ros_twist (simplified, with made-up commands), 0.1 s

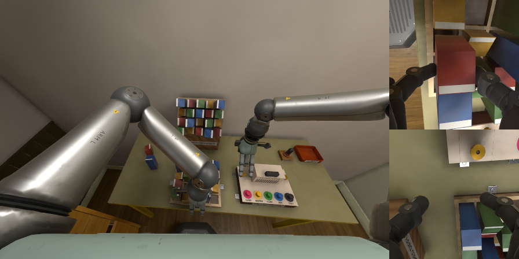R 471 -239 170, 0 0 -100, -100 6 0, 60, tips 0 -39 145, 23 103 129, 0 38 146, -23 102 129. L 309 -15 106, 19 -1 -98, 98 -6 19, 35, tips 0 27 144, 23 -79 145, 0 -26 146, -23 -81 144. Base. Camera 134 -1 767, 66 0 -75, 1 -100 0

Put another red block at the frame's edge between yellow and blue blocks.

right_twist: {linear: {x: 0.000, y: 0.000, z: 0.000}, angular: {x: 0.00, y: 0.00, z: 0.00}}
right_gripper: {position: 0.061}
right_thumb: {thumb_x: 0.000, thumb_y: 0.000, thumb_z: 0.000}
right_index: {index_x: 0.000, index_y: 0.000, index_z: 0.000}
right_middle: {middle_x: 0.000, middle_y: 0.000, middle_z: 0.000}
right_ring: {ring_x: 0.000, ring_y: 0.000, ring_z: 0.000}
left_twist: {linear: {x: -0.007, y: 0.002, z: -0.056}, angular: {x: 0.00, y: 0.00, z: 0.00}}
left_gripper: {position: 0.020}
left_thumb: {thumb_x: 0.000, thumb_y: 0.000, thumb_z: 0.000}
left_index: {index_x: 0.000, index_y: 0.000, index_z: 0.000}
left_middle: {middle_x: 0.000, middle_y: 0.000, middle_z: 0.000}
left_ring: {ring_x: 0.000, ring_y: 0.000, ring_z: 0.000}
cmd_vel: {linear: {x: 0.000, y: 0.000}, angular: {z: 0.00}}
